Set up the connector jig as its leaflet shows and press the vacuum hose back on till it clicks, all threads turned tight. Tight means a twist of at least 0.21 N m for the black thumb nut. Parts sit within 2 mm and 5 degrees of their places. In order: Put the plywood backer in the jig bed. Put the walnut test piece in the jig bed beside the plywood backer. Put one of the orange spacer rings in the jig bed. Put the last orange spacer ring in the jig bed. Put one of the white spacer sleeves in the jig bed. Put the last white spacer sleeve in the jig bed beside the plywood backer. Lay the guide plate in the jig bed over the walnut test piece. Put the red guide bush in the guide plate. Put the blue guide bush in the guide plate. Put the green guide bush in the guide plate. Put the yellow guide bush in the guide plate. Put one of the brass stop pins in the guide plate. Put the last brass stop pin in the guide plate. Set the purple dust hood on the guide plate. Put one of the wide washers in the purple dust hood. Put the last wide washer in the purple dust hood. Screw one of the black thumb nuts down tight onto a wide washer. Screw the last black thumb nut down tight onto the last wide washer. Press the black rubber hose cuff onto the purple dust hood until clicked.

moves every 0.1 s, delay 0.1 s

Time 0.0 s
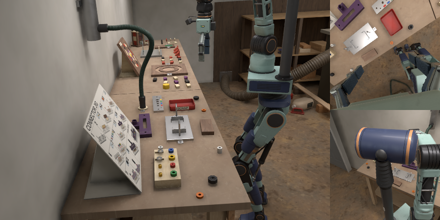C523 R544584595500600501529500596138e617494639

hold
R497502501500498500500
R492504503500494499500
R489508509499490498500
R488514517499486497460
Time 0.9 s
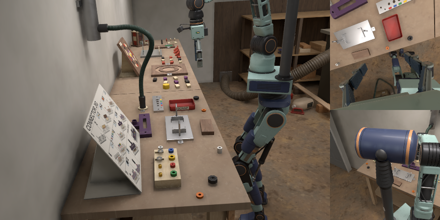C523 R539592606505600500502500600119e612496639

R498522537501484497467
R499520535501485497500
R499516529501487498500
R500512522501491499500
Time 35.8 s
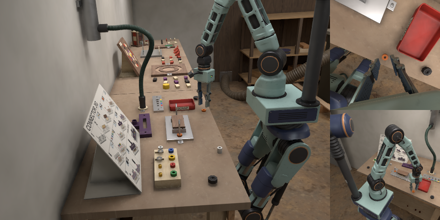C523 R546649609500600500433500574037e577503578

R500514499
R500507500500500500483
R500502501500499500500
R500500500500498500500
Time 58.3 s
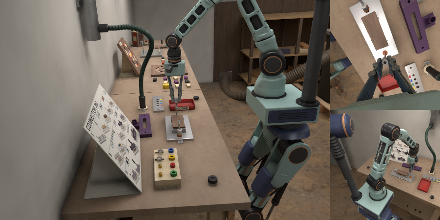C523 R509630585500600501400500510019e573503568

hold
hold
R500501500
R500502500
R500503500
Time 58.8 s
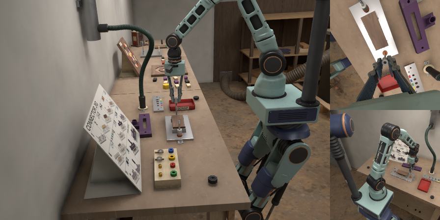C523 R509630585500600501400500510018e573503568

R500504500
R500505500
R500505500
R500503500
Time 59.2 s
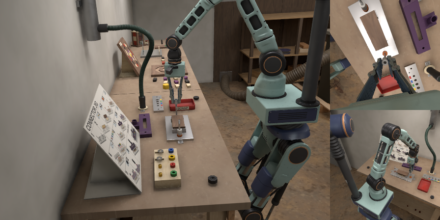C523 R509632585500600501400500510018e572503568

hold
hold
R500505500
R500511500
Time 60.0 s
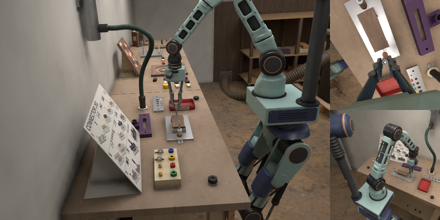C523 R509637584500600500400500510018e569505569

hold
R500507500
R500515500
R500521500e486508498
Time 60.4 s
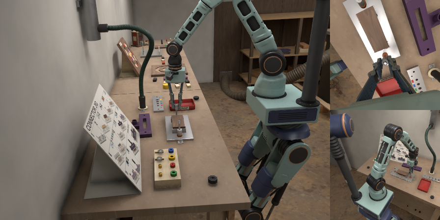C523 R509640584500600501400500510018e568506570

R500523500e484510498
R500519500e487509501
R500514500e491506502
R500507500e496503501
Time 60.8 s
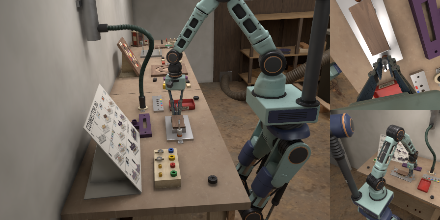C523 R509649585500600500400500509018e562510570

Re499501500
hold
hold
R500501500501500500510
hold
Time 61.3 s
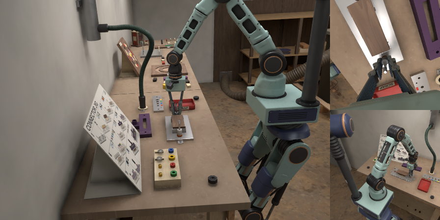C523 R509650585500600501400500510018e561510570

R500501500500500500500
hold
R500497500
R500494500
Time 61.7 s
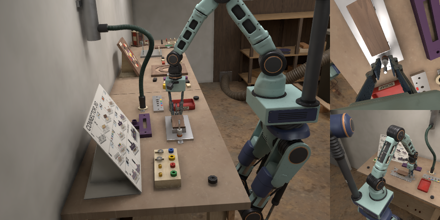C523 R509650585500600501400500510028e561511570

R500489500
R499483500
R499481504
R500483511
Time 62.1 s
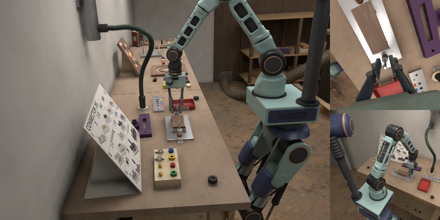C523 R509645585500600501400500510028e564508569

R501488523499500500536
R500492536499499500500
R500495546499498500500
R499497549498498500500
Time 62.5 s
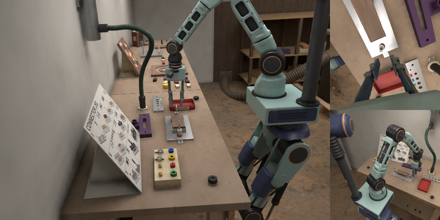C523 R509639597500600500400500509043e567507573

R496499549498499500500
R491501548498498500500
R483501545497496500500
R475500542496496500500
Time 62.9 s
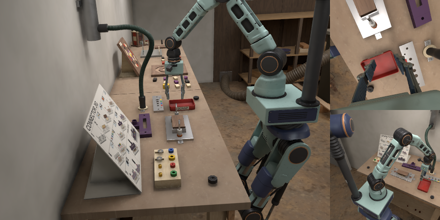C523 R508639618500600496400500505064e566511585

R467501535495495500500
R460502528495494500500
R459504523495494500500
R462506518495495501500
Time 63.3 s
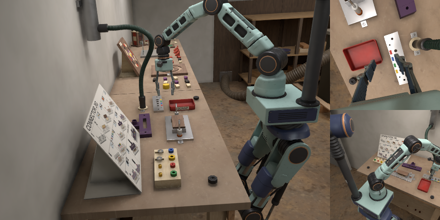C523 R493639633502599488400501497064e557525598

R472509514497497501500
R484511508499499501500
R492509502500499501500
hold
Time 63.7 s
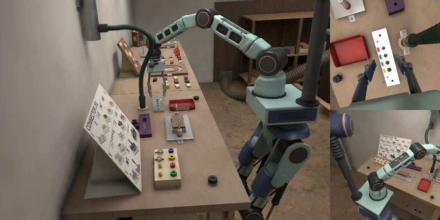C523 R484643639502599483400501493064e550540605

hold
hold
hold
R500511501
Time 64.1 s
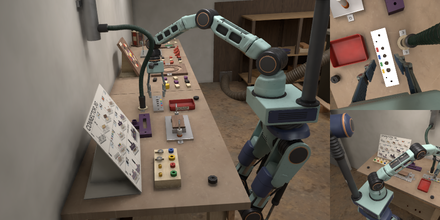C523 R483644639502599484400500492064e549541606

R501521501500499500500
R500525501
R500520500500499500500
R500514500
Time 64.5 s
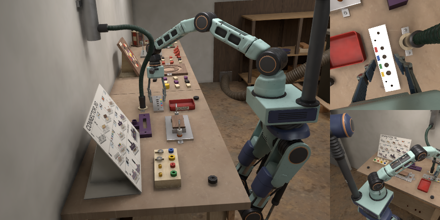C523 R483652639502599483400501491064e548545607

R500507500500500500484
R500502500500501500500
R500500500500502501500
R500500500500502501500
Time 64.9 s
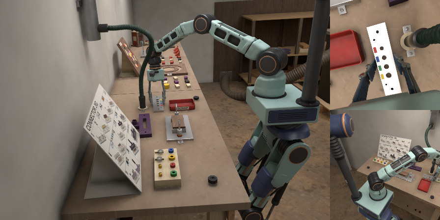C523 R483655639502599483400501491056e547547608

hold
hold
hold
R500500500500500500490
hold
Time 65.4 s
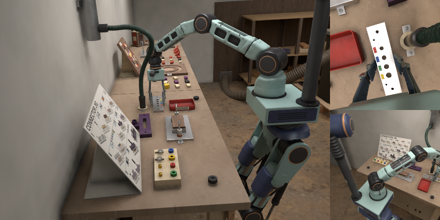C523 R483655639501599483400500493056e547546608

hold
R500496500
R500490499
R502477498
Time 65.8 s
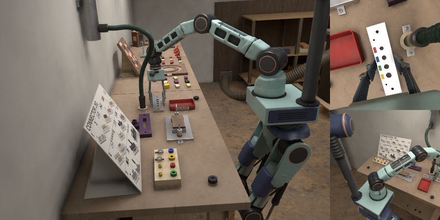C523 R483655639502599483400501493056e547546607

R506466496
R514460490
R521462484500501500500
R528469477e522459481
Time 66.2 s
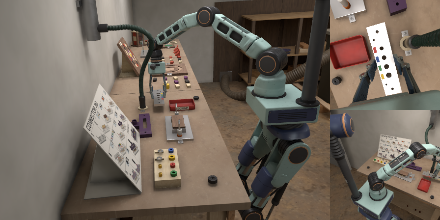C523 R485645637501599484400500493056e552536605

R533476471e523461478
R531482465
R527485458499500499500
R521489454
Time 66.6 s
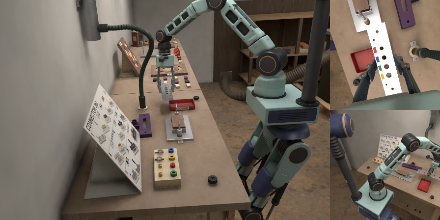C523 R498632624500599484400499494056e562518595

R517492452500501499500
R513493450
R511494449
R509495449499500499500
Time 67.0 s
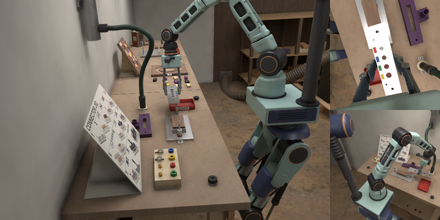C523 R505628602500599484400500495056e570508584

R507496449
R507498449
R507499450
R506501453499500500500
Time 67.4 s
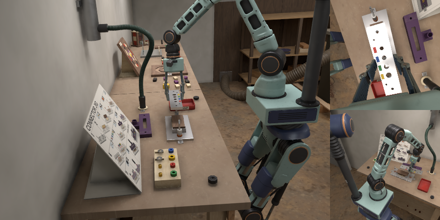C523 R508627580501599484400500495056e574504574

R505504459
R504507473
R503508485
R501505493
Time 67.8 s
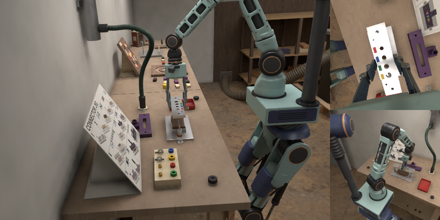C523 R509629563501599483400500495056e575502569

hold
hold
hold
hold
R500499501
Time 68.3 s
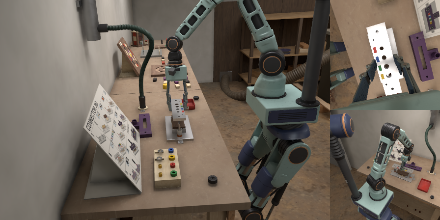C523 R509631560501599483400500495056e574503569

R500501501
R500503501500501500500
R500503500
R500503500
R501503500
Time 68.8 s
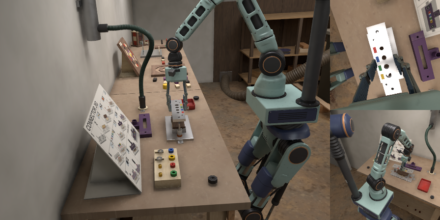C523 R509632561501599483400500496056e573503569

R501502500
hold
R500499500
hold
R500500500
R500504500
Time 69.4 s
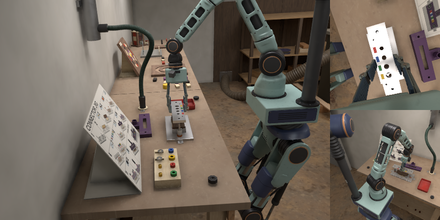C523 R510633561501599483400500496056e572504569

R500509500
R500510500
R500508500
R500504500
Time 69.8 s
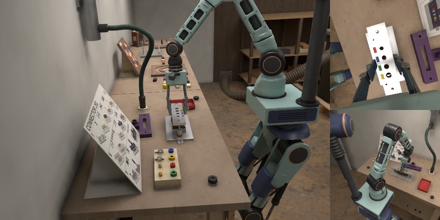C523 R509637561501598483400500496056e570505570

hold
R500499500
hold
R500500500
R500505500
